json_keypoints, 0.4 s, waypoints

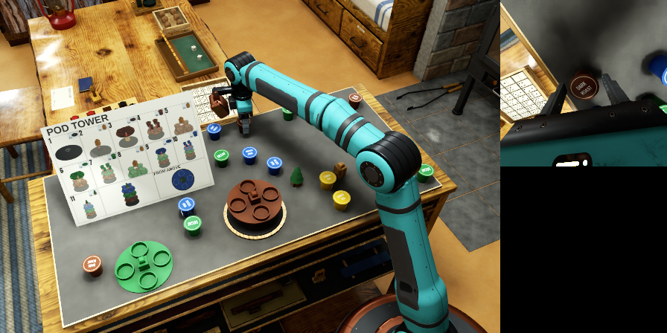R 879 96 50, 0 0 -100, -92 39 0, 67. Camera -93 673 1097, 57 -35 -75, -55 -84 -2
{"arm": {"points": [878.8, 96.6, 170.4, 919.0, 79.2, 50.4, 838.7, 113.4, 50.4]}}

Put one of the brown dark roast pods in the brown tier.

{"arm": {"points": [879.3, 96.7, 170.7, 910.8, 83.3, 50.7, 847.7, 109.5, 50.7]}}
